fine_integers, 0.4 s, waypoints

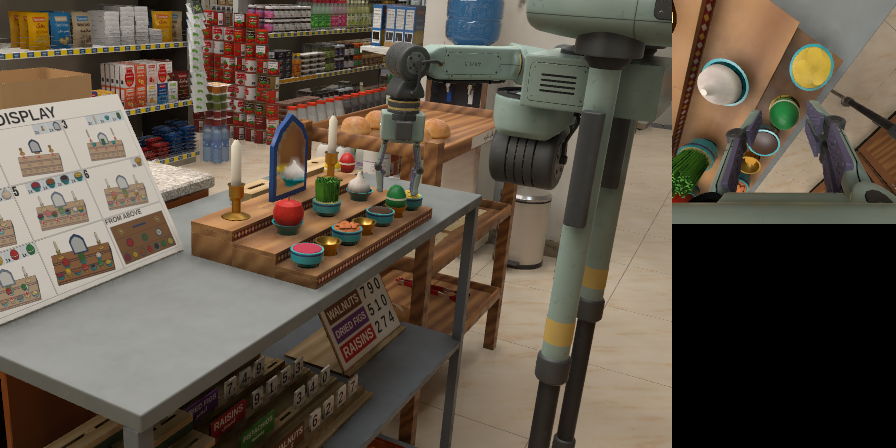R 502 -77 91, 0 1 -100, -87 -50 -1, 56. Base. Camera -90 1248 475, 46 -83 -31, -87 -50 5
50230,-7742,9095,-27127,15723,-9,5620,0,0,0

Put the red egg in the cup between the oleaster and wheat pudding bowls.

54299,-12039,13893,-27745,14672,73,5617,-1,11,0
